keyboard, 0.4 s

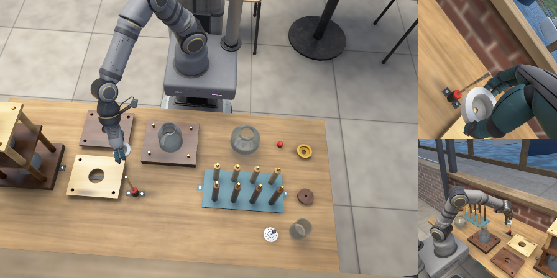R -258 1001 455, 0 100 0, 11 0 -99, 50, tips 13 7 105, 18 70 105, 3 70 105. Base. Camera 1206, 2 90 45, 100 -3 0

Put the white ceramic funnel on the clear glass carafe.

> d1 r1 w1 x14 B -52 94 0.0
